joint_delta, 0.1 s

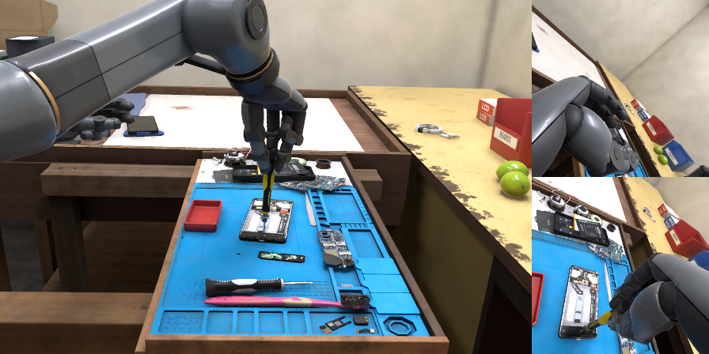R joints 59 42 -41 80 62 -66 6, 728 -148 125, 3 -2 -100, 84 54 1, 3, tips 16 36 123, 24 57 124, 6 54 124, -14 43 56. L joints 121 14 -127 114 -145 100 60, 548 23 160, 89 -45 -2, -45 -89 -5, 43, tips 17 -17 124, 26 -76 125, 6 -76 125, -13 -40 67. Torso joints 497. Camera 451 -746 353, 39 85 -36, 91 -40 3

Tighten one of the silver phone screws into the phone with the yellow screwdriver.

R492477466535305436838497t501511496i500493498m500495498r500500500 L500500500500500499500500t500500500i500500500m500500500r500500500
